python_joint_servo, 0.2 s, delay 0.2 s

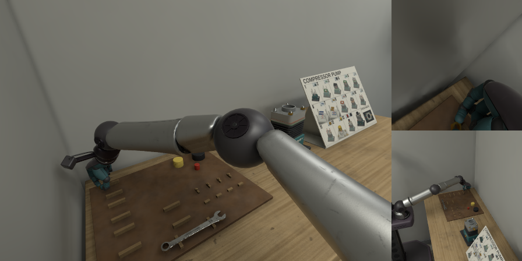R joints -5 73 51 37 -53 46 12, 781 284 22, -2 4 -100, 91 41 0, 2, tips 18 34 106, 19 58 108, 6 45 63, -10 41 57, -22 41 51. Torso joints 595. Base. Camera 178 225 417, 82 -41 -40, -48 -87 -9
arm.servo_j([-0.079, 1.268, 0.893, 0.651, -0.930, 0.800, 0.206])
arm.gripper.move(0.002)
arm.move_thumb(0.018, 0.034, 0.106)
arm.move_index(0.019, 0.058, 0.108)
arm.move_middle(0.006, 0.045, 0.063)
arm.move_ring(-0.010, 0.041, 0.057)
arm.move_little(-0.022, 0.041, 0.051)
torso.move(0.595)
base.move(0.000, 0.000, 0.000)

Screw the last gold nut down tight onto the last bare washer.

arm.servo_j([0.142, 1.099, 0.875, 0.961, -0.945, 0.729, 0.346])
arm.gripper.move(0.000)
arm.move_thumb(0.019, 0.041, 0.103)
arm.move_index(0.020, 0.052, 0.105)
arm.move_middle(0.006, 0.045, 0.062)
arm.move_ring(-0.011, 0.043, 0.056)
arm.move_little(-0.022, 0.042, 0.051)
torso.move(0.594)
